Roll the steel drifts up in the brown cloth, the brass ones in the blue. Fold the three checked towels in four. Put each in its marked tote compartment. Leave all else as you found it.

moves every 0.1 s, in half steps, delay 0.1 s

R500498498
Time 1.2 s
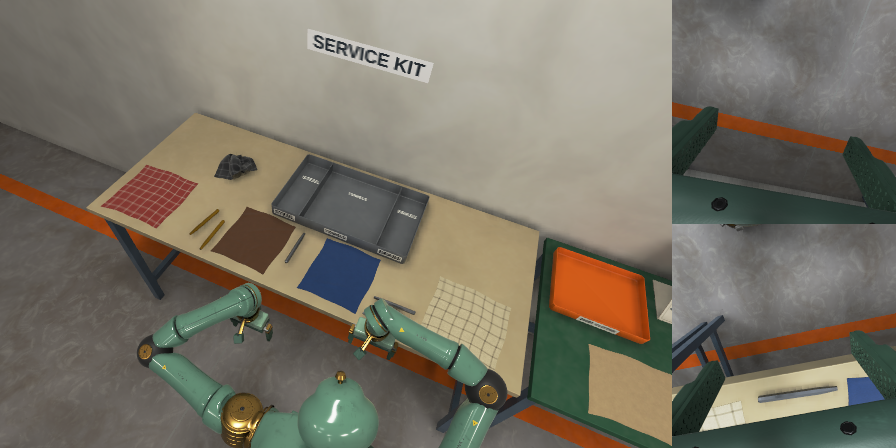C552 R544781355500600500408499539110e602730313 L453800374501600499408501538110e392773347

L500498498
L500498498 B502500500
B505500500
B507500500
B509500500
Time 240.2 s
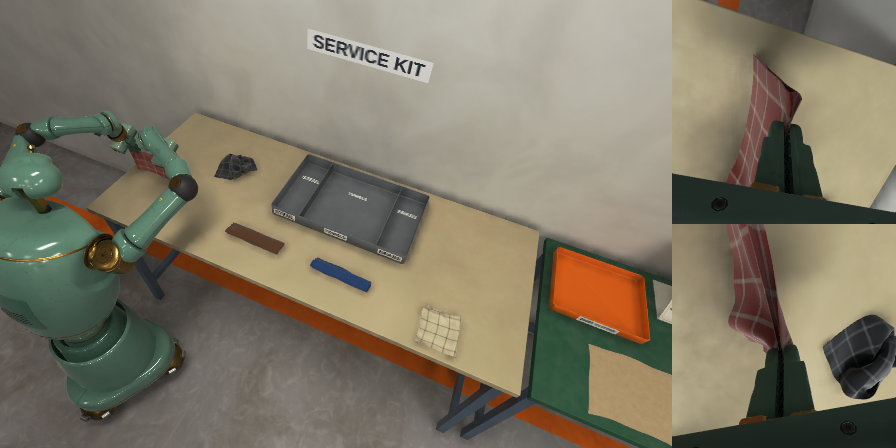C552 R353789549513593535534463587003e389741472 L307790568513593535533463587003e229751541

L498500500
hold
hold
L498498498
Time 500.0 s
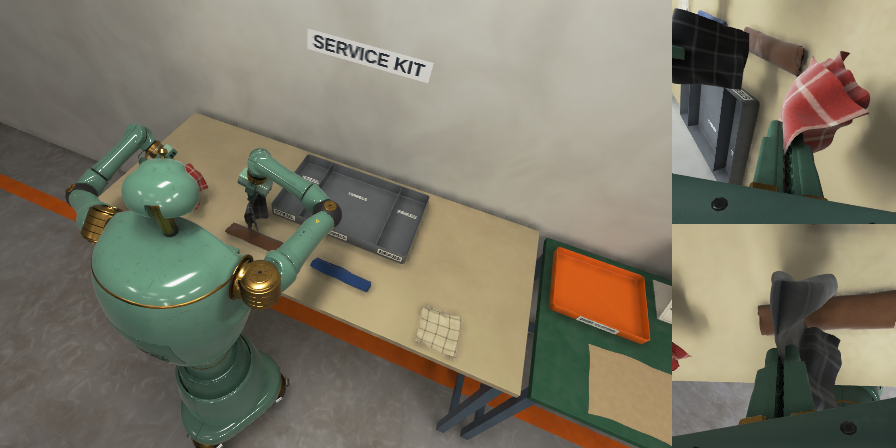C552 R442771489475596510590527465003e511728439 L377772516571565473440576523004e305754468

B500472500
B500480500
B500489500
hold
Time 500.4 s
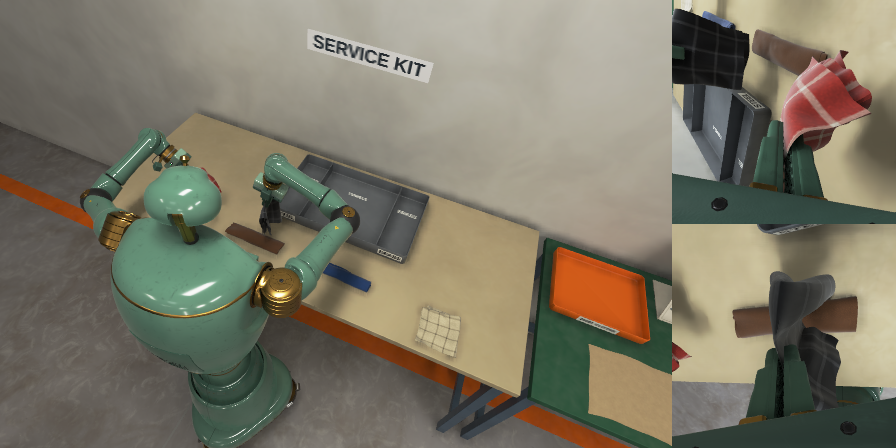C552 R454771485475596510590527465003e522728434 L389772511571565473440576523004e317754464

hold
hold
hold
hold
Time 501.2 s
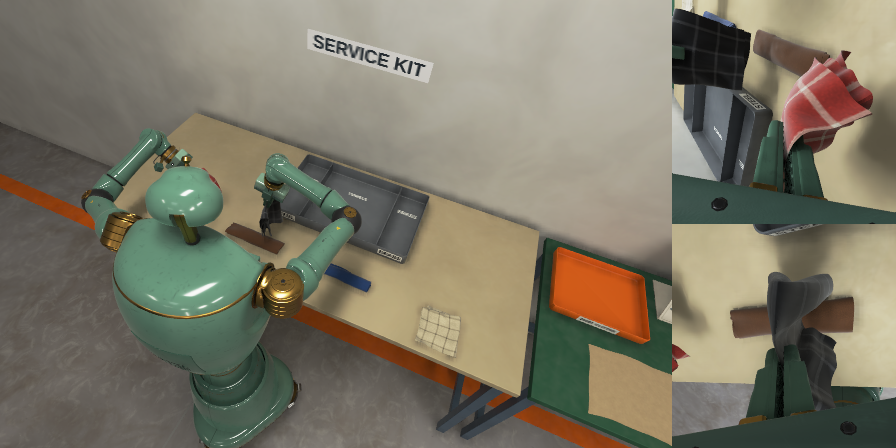C552 R455771485475596510590527465003e523728434 L390773511571565473440576523004e318754463

L500498498
hold
R500496498e501502504 Le497506504
Re503506507 L500496500e495512505
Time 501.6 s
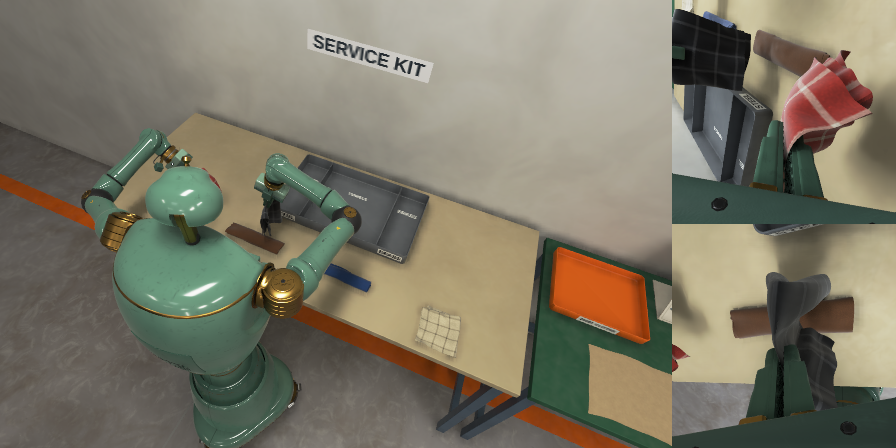C552 R455771485475596510590527465003e523728434 L390772511571565473440576523004e318753463

R500498500e503510509 Le495514507
Re503508509 Le495514507
Re505510509 Le494518509
Re504512511 Le494520509
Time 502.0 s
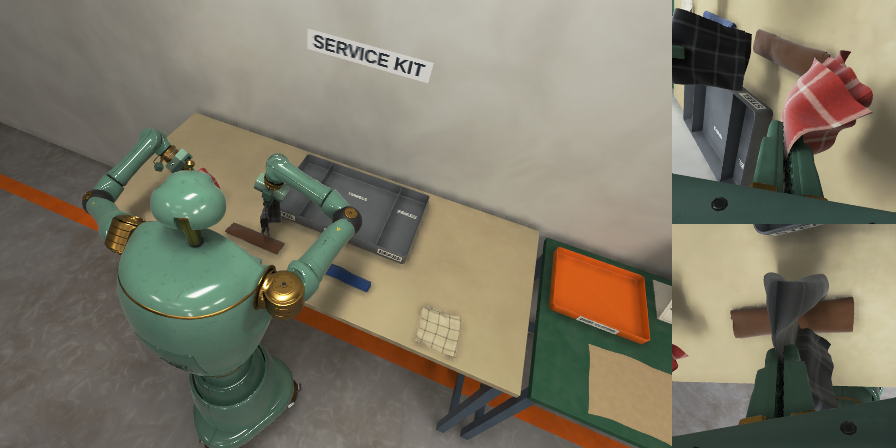C552 R455771485475596510590527465003e524730435 L390772511571565473440576523004e317756465

Re504512511 Le494520511
Re504512511 Le494520511
Re504514511 Le496522512
R500498500e502512511 Le496522512
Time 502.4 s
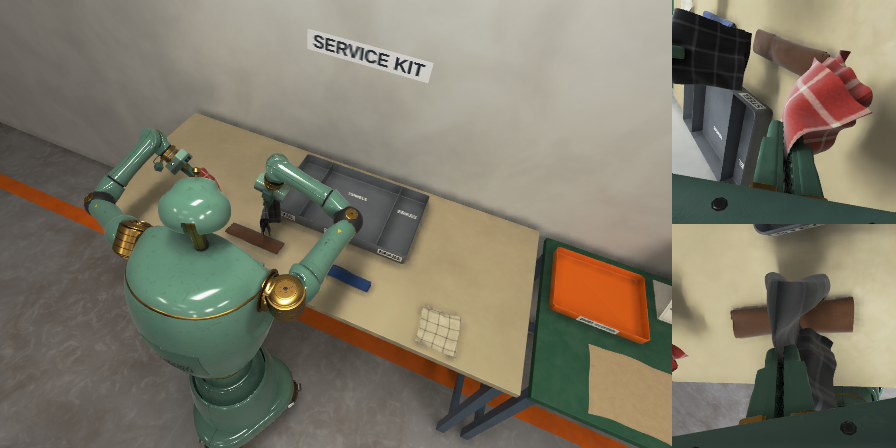C552 R455771485475596510590527465003e525733438 L390772511571565473440576523004e316761467

Re502512511 Le496522512
Re502512511 L500500498e496522512
Re503510509 L500500500e498518510
R500500498e501508506 Le499514508
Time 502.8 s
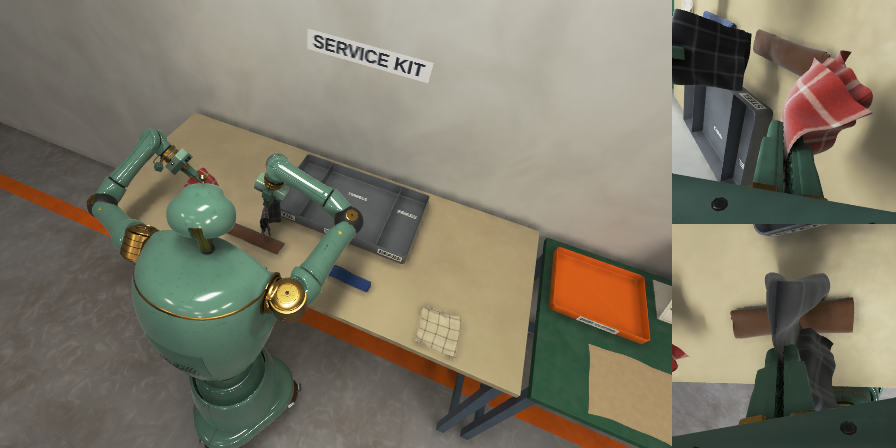C552 R455770485475596510590527466003e526736440 L390772511571565473440576523004e315766470

Re501508504 L500500498
R500502498
hold
hold
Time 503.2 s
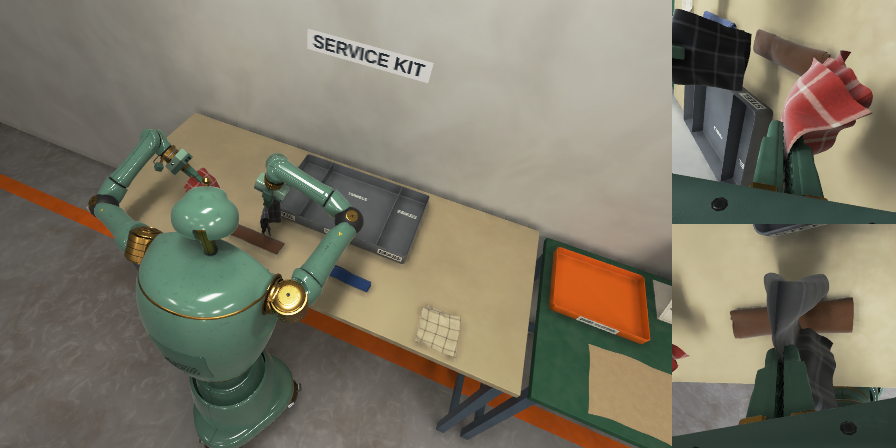C552 R455771485475596510590527466003e526737441 L390772511571565473440576523004e315768471

R500500500
hold
hold
hold
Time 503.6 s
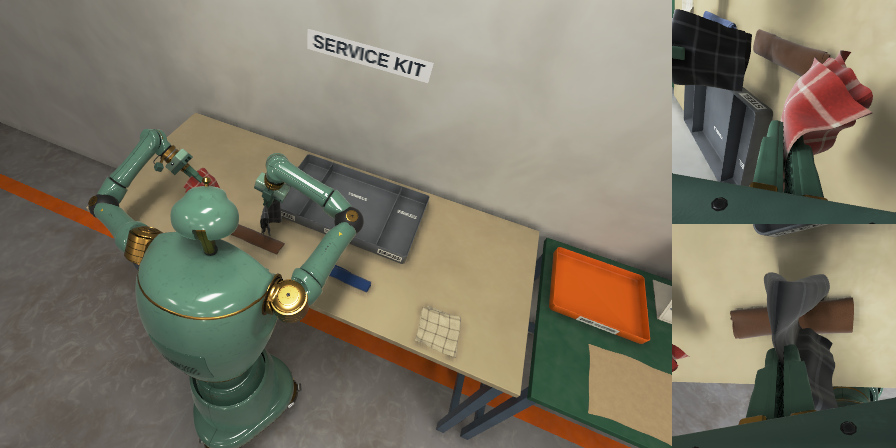C552 R455771485475596510590527466003e526737441 L390772511571565472440576523004e315768471

hold
hold
hold
R509502530500502500500
R521504562498502498500
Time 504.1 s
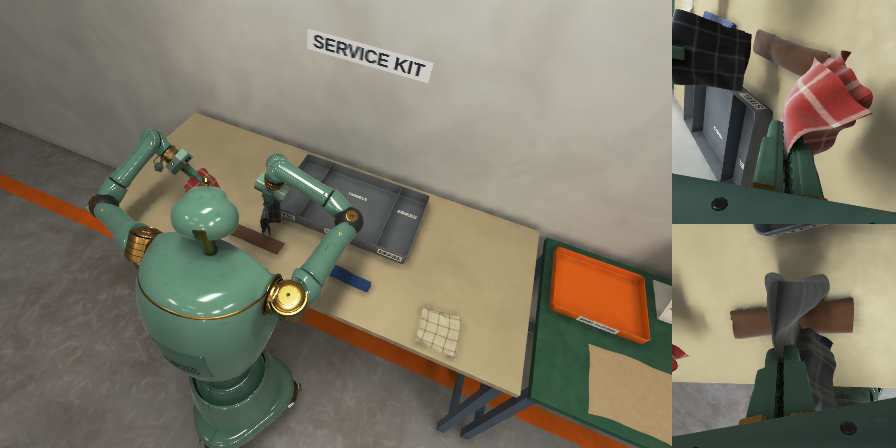C552 R455771485475596510590527466003e526737441 L390772511571565472440576523004e315768471

R525506573498502498500
R525504573500504498500
R525502573500504498500
R523504572501502496500
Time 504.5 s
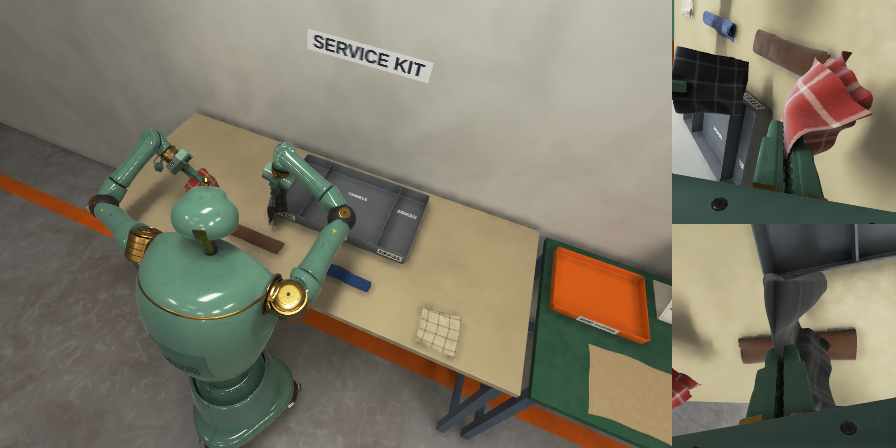C552 R460772501476597508589525463003e521739445 L390772511571565472440576523004e315768471

R524514569
R525522563501500496500
R525524561
R523522560503500496500
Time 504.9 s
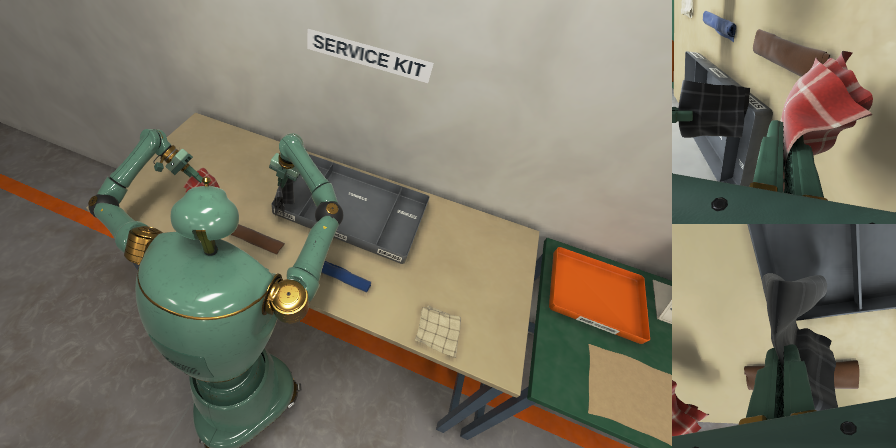C552 R466775516478597507590523462003e511740449 L390772511571565472440576523004e315768471

R523522556503502496500
R522522552
R519524535503500496500
R516526517
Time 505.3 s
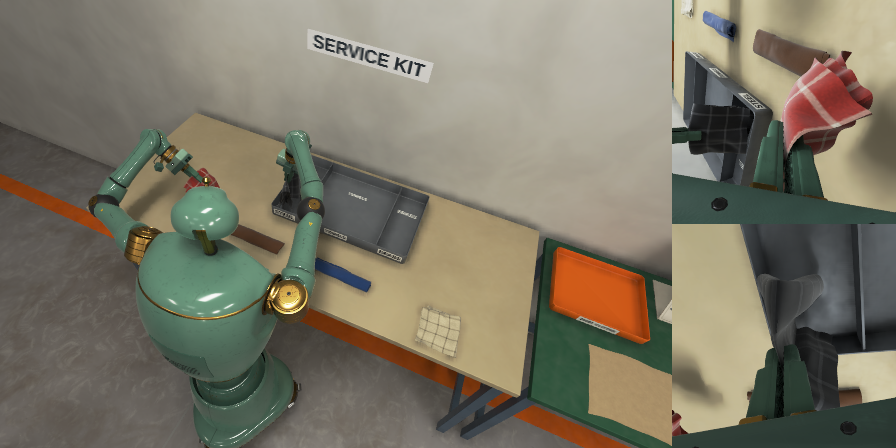C552 R471781527479598507590522462003e495741453 L390773511571565472440576523004e315768471

R517528507
R518530503500500500500
R521522497500500502500
R528510490
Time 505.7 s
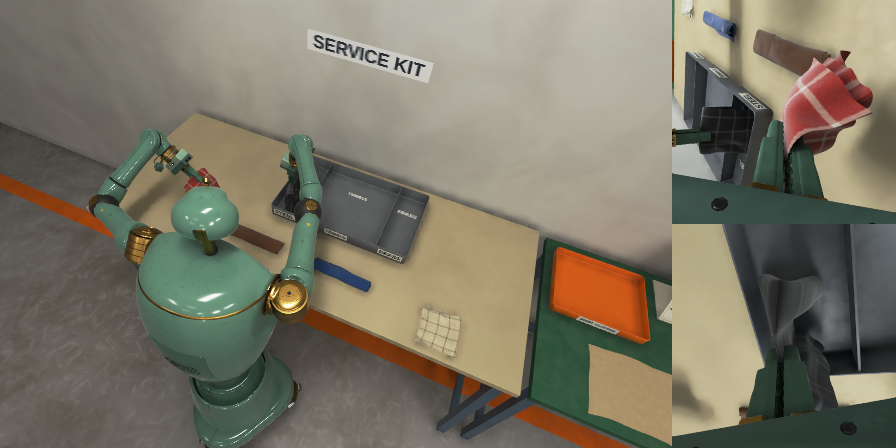C552 R475787529481598507590521462003e493744454 L390772511571565472440576523004e315768471

R535502485502500502500
R537500486501500504500
R535502485
R535502485499500504500
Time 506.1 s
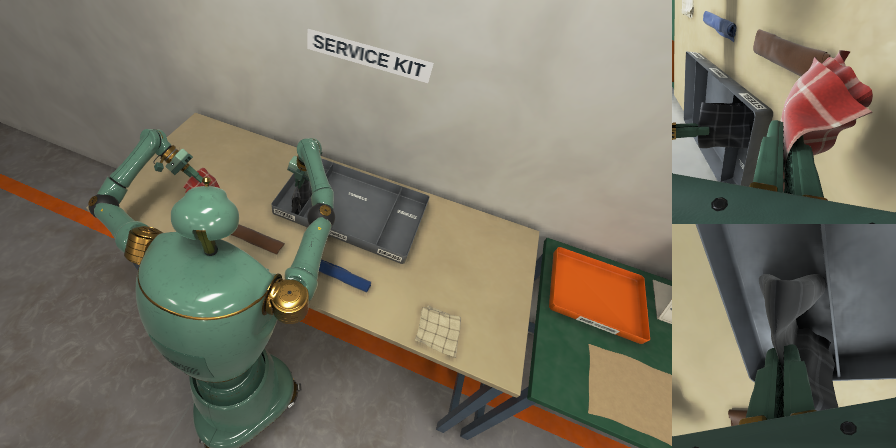C552 R482788526479597509590523462003e504747452 L390772511571565472440576523004e315768471

R535502485501500506500e549506485
R530502487503500509500
R528502488504500511500
R528502488504500513500
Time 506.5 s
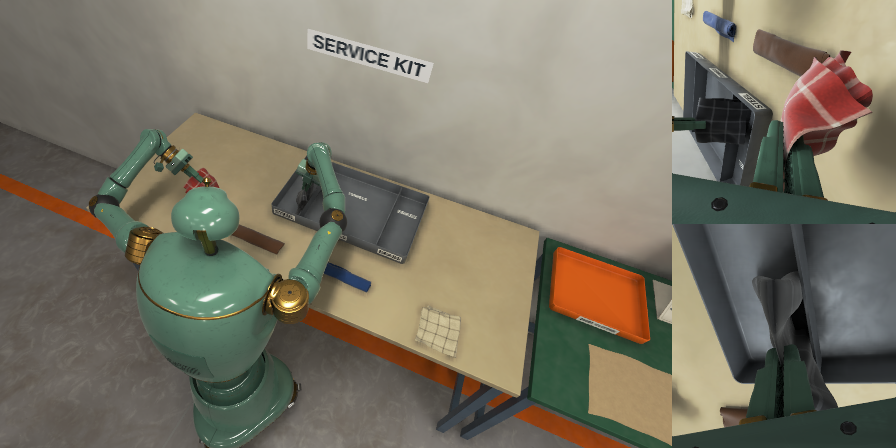C552 R489789524474596510589527463003e514749449 L390773511571565472440576523004e315768471

R528504488504500513500
R528504488504500513500
R530508487504500515500
R532512487507500519500
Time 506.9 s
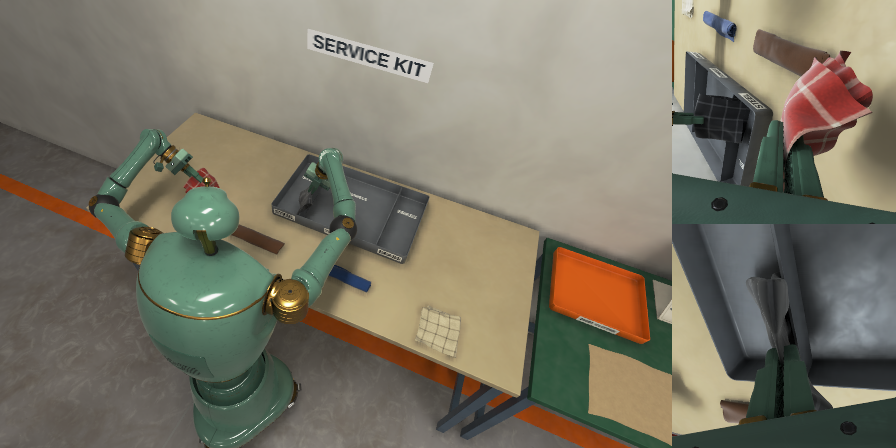C552 R495790521466593513586537464003e523752444 L390772511571565472440576523004e315768471

R535514485509500522500
R535514485506500523500
R526510490505500517500
R511504496
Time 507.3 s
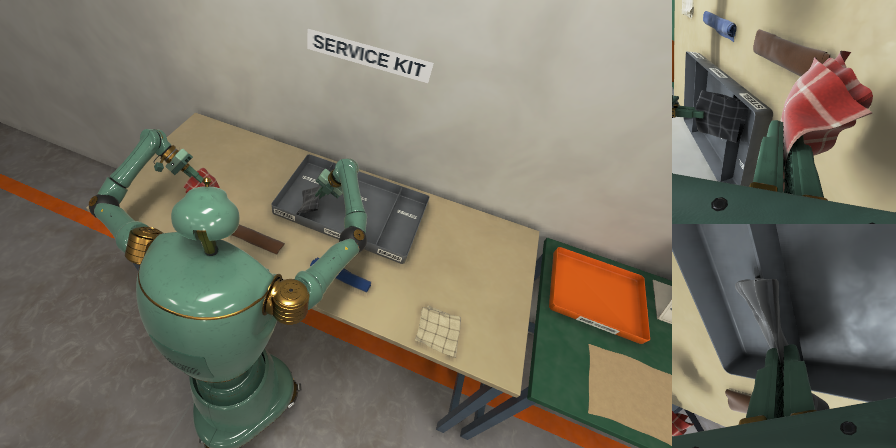C552 R503793518452586518579552466003e531759438 L390772511571565472440576523004e315768471

hold
hold
R500500498
hold
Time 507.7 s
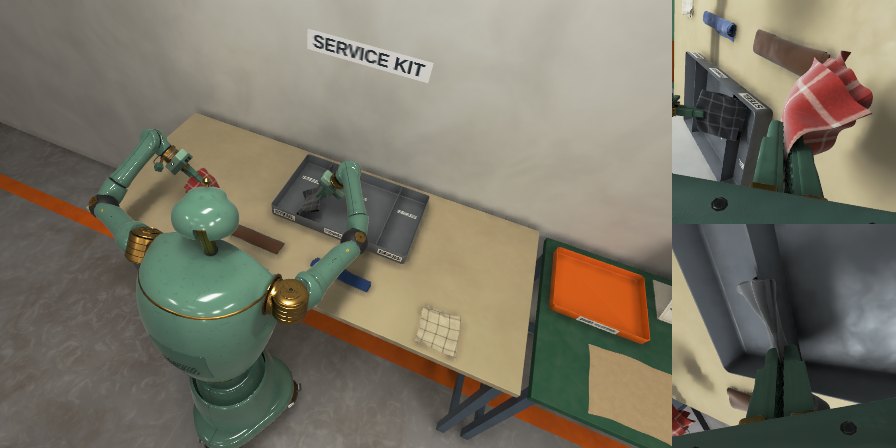C552 R503793518451585519578553467003e533760437 L390772511571565472440576523004e315768471

hold
hold
hold
hold
hold
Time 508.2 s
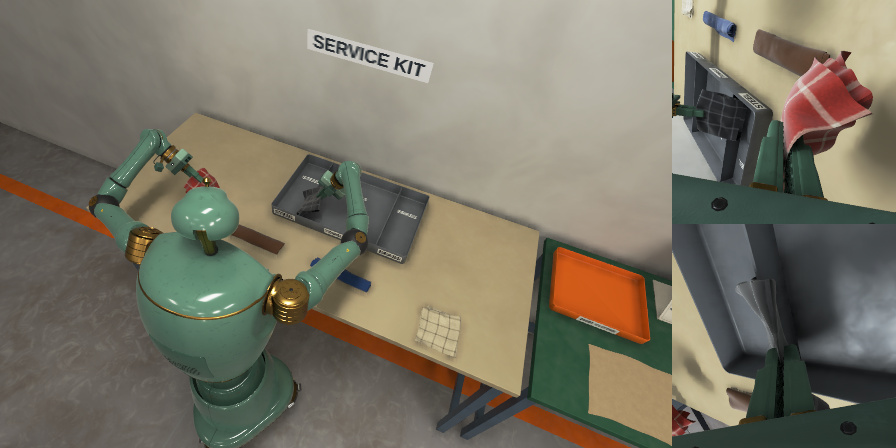C552 R503793518451585519578553467003e533760437 L390773511571565472440576523004e315768471

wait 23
R509506495503500507500
R519516493504500513500
R524520492504500515500
R524518492504500513500
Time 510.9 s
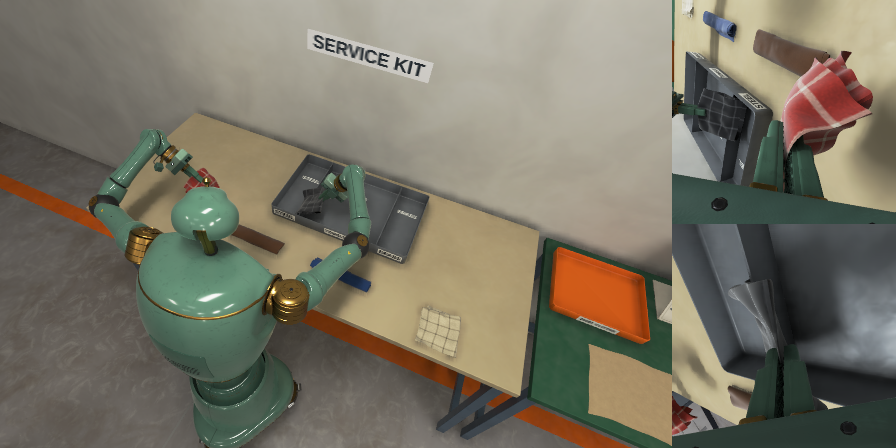C552 R506796517446582520575558468003e534763435 L390772511571565472440576523004e315768471

R524518492506500513500
R522520491506500513500
R524526492504500511500
R524532492504500511500
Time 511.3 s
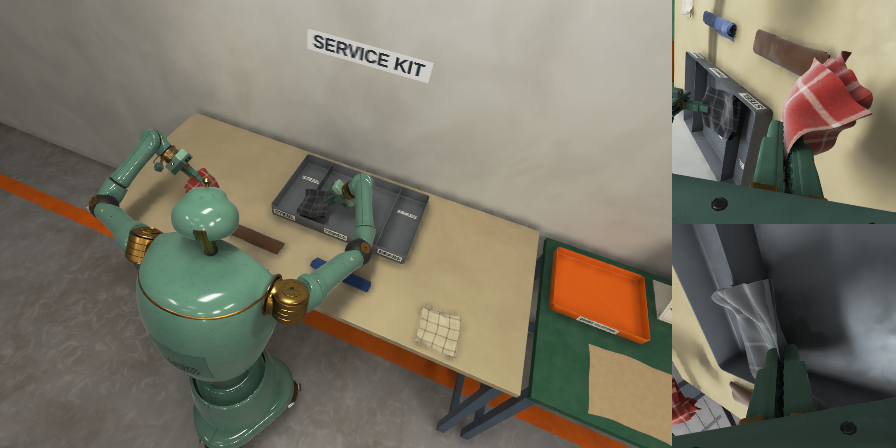C552 R511800516439575523569566470003e537767432 L390772511571565472440576523004e315768471

R522538489503500509500
R522536491503500509500
R517532493
R511526492502500502500
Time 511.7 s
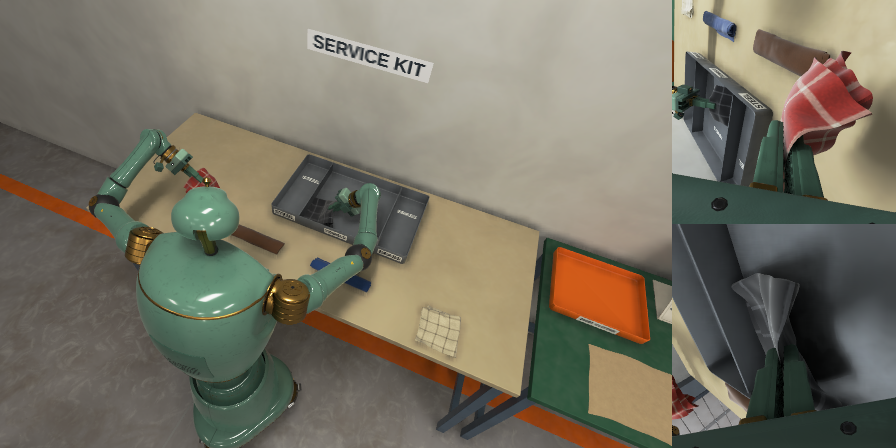C552 R516808514434571525565571472003e537772430 L390772511571565472440576523004e315768471

R511520494
R511522494
R511522494500500502500
R509520495
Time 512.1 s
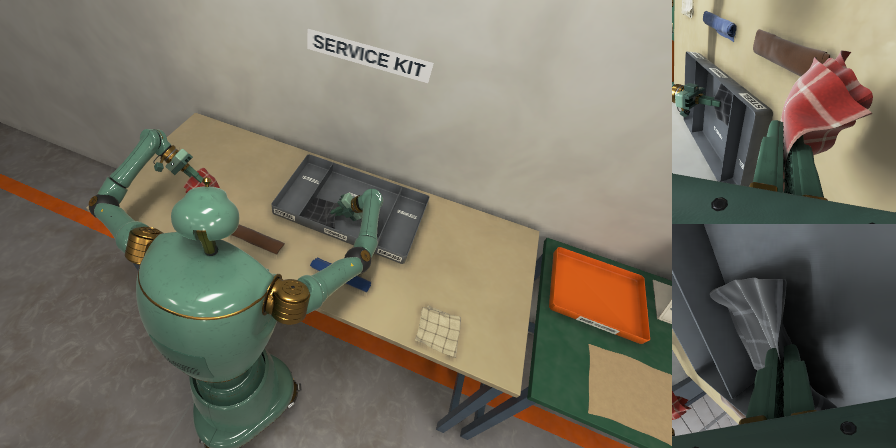C552 R519814513434570525565571472003e537775429 L390772511571565472440576523004e315768471

R505512497
hold
R500498498
hold
hold
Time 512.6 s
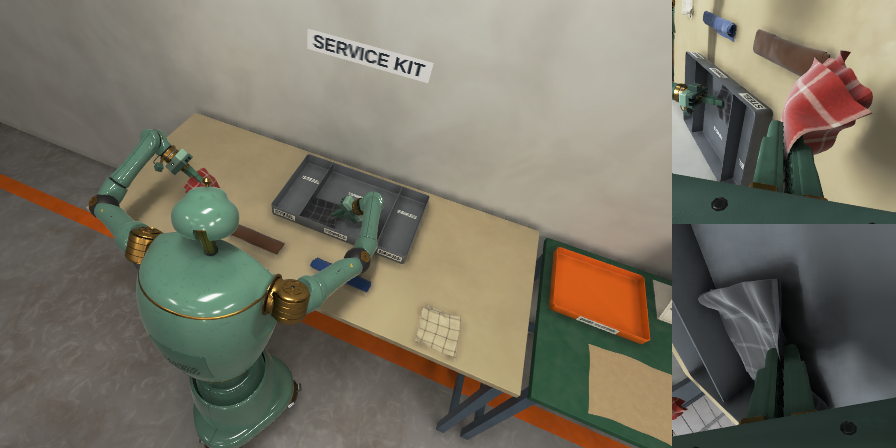C552 R520816512433570525564571472003e536776429 L390772511571565472440576523004e315768471

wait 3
R504502499
R507504497502500500510
R502500498500500500509
R496494501498500498511e504490499
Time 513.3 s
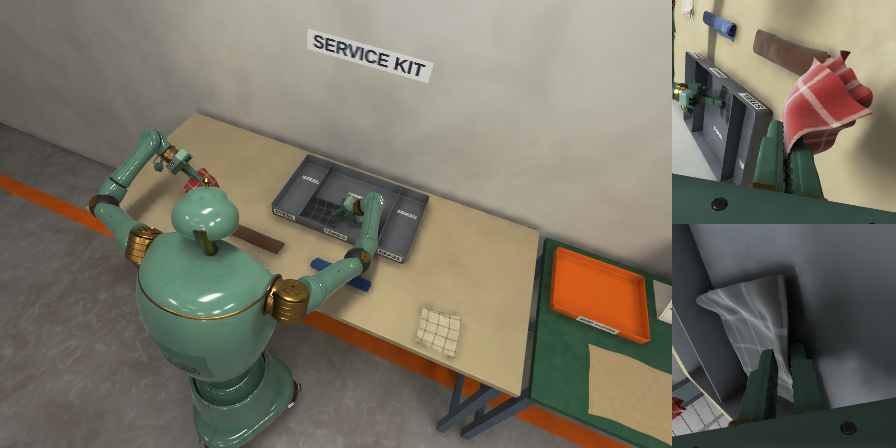C552 R521817512433570526564572472013e536776429 L390773511571565472440576523004e315768471

R491490503499500496500e506488501
R494490501499500494504
R502492498496500485500
R509496495491500478503
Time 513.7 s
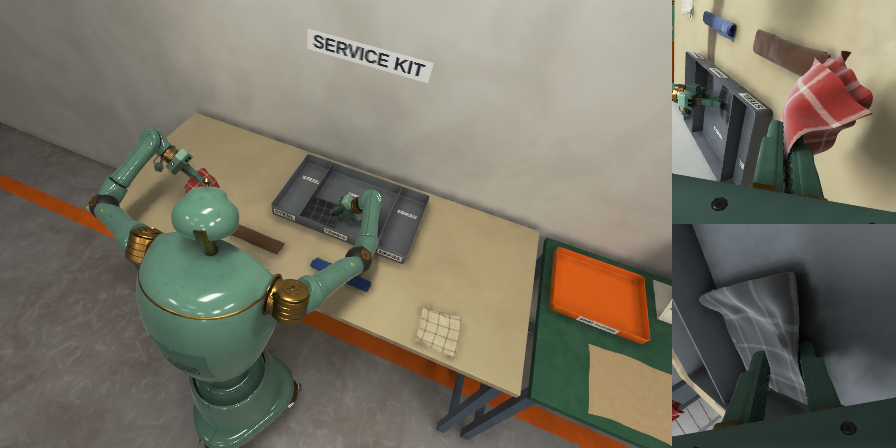C552 R519815512436573524567568471027e537774429 L390772511571565472440576523004e315768471

R513498494490500474500
R513496494490500474503
R513484496492500476500
R509474497492500476503
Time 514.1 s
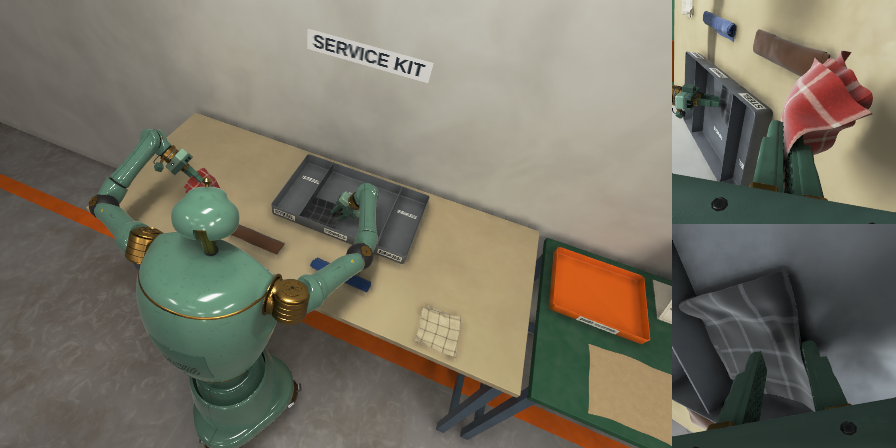C552 R522814512451585519578552466033e538770430 L390773511571565472440576523004e315768471

R507468497491500478500
R505466495493500479505
R498456488493500479500
R493444479491500478504
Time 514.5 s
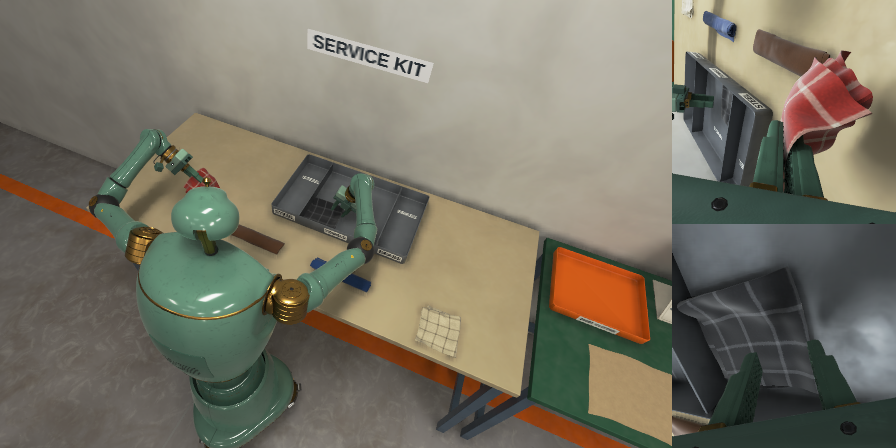C552 R523807511466593514585537464041e538764432 L390773511571565472440576523004e315768471

R490440476491500480500
R488440476493498481505
R490438476493498481500
R489442478493500483500
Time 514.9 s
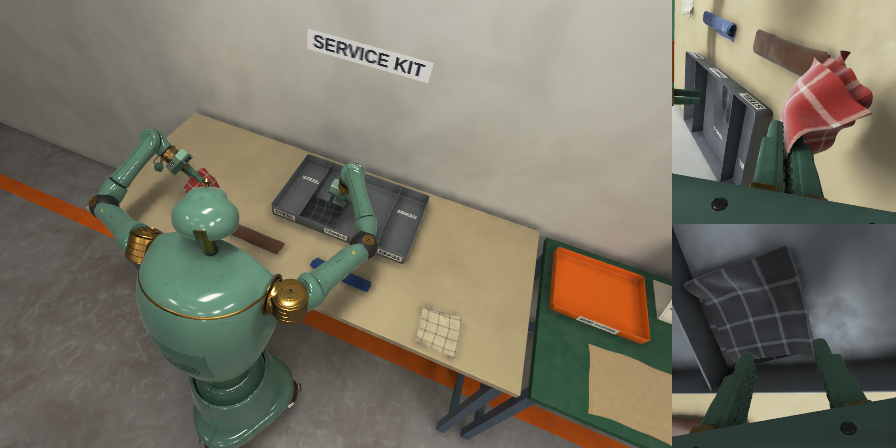C552 R521795506480598508590521462050e540756431 L390773511571565472440576523004e315768471

R492464485494500489500
R497488493497500495500
hold
hold
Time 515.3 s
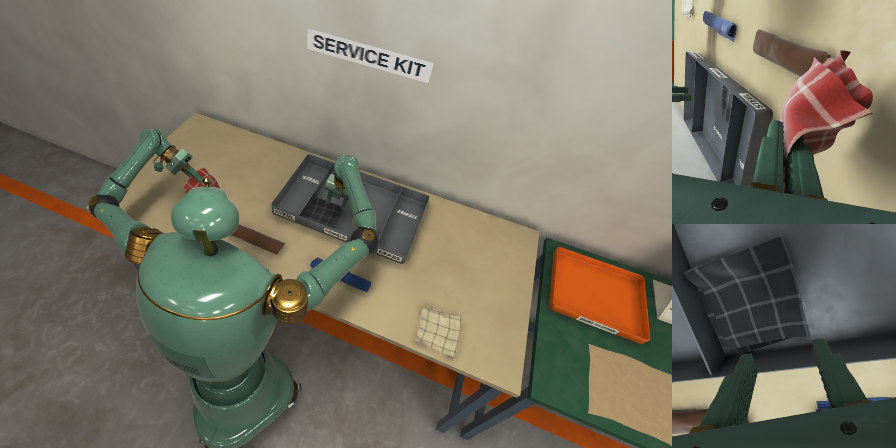C552 R520789503487599505591514461050e540750432 L390773511571565472440576523004e315768471

hold
hold
hold
hold
hold
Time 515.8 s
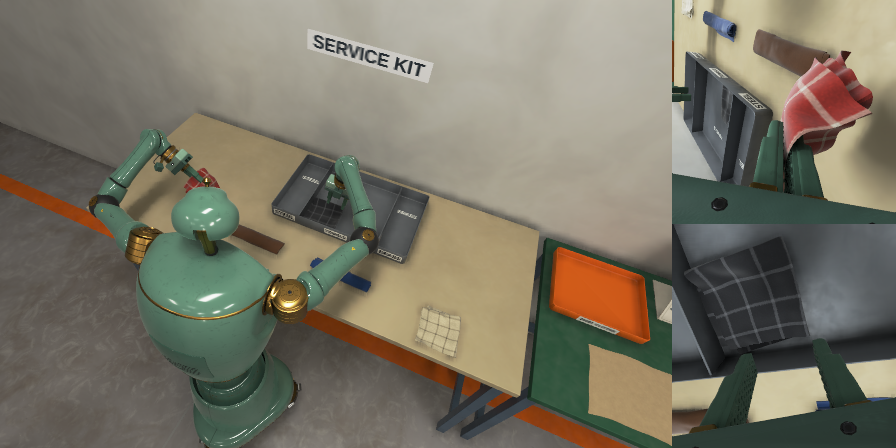C552 R520789503487599505591514462050e540750432 L390772511571565472440576523004e315768471

hold
B500497500
B500490500
R502498498 B499482500
B499475500
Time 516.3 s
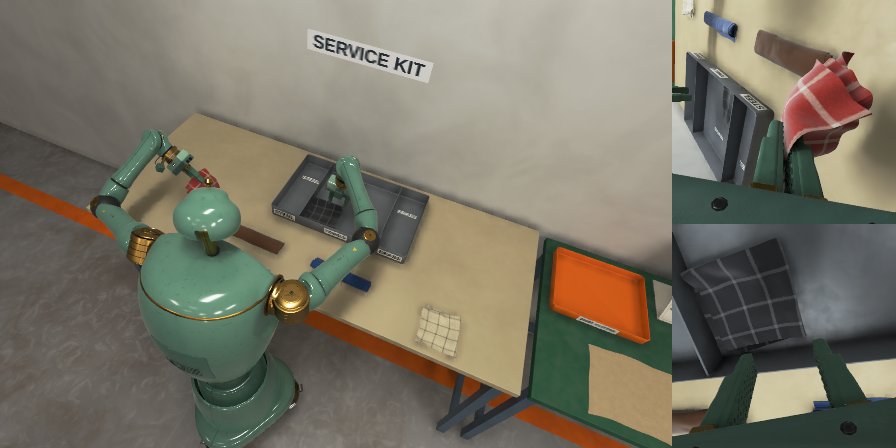C552 R522788503487599505591513462050e541750431 L392773510571564472440577523004e316768471

B499467500
B499460500
B498454500
B498448500
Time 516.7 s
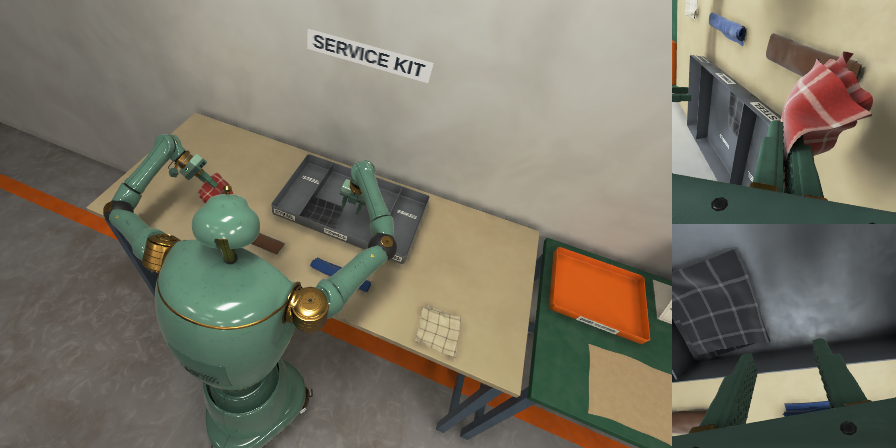C552 R536788497487599505591514462050e554750426 L406773504571564472440576523004e329768465

B498443500
B498440500
B498436500
B498434500
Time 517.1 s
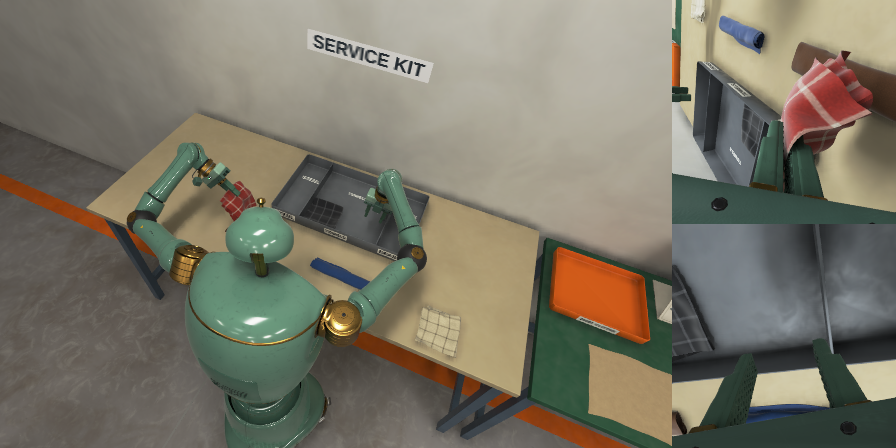C552 R560788487487599505591514462050e576750416 L430773494571564472440576523004e351768456

B498433501
B498433500
B498434500
B498436500
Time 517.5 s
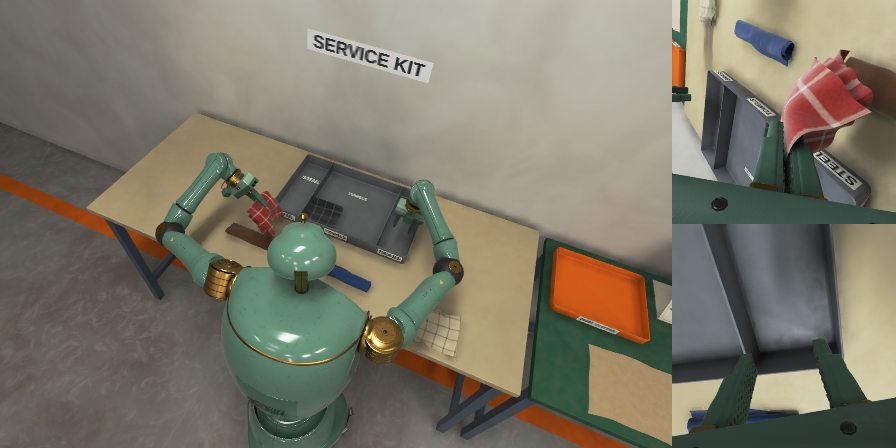C552 R587788475487599505591514462050e603750405 L457772483571565472440576523004e378768444

B498439500
B498443500
B498448500
B499454500
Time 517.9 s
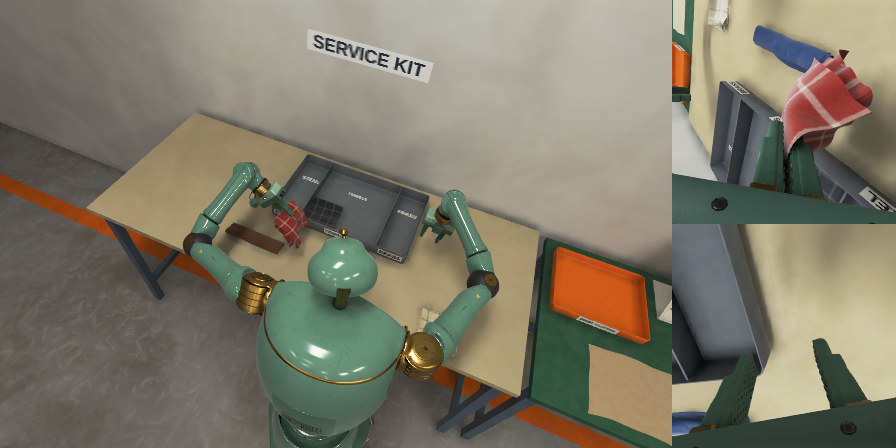C552 R611788465487599505591514462050e628750395 L481772473571565473440576523004e403768434

B499460500
B499466500
B499474500
B499482500
